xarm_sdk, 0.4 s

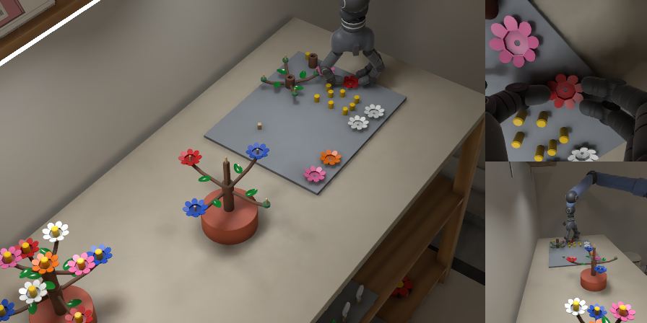R 675 -478 19, -3 -1 -100, -89 -45 3, 34, tips 0 -30 159, 15 26 160, -15 27 160. Base. Camera 306 1153 1390, 27 -65 -71, -93 -36 -3
arm.set_servo_cartesian([675.0, -478.2, 19.3, 178.1, 0.3, -63.3])
arm.set_gripper_position(192)
arm.move_thumb(0.0, -30.0, 159.4)
arm.move_index(15.2, 26.4, 160.3)
arm.move_middle(-15.2, 27.5, 160.4)
base.move(0.0, 0.0, 0.0)

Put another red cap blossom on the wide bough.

arm.set_servo_cartesian([675.1, -478.5, 24.0, 178.1, 0.3, -63.4])
arm.set_gripper_position(112)
arm.move_thumb(0.0, -31.0, 158.2)
arm.move_index(15.2, 20.9, 159.0)
arm.move_middle(-15.2, 21.5, 159.0)
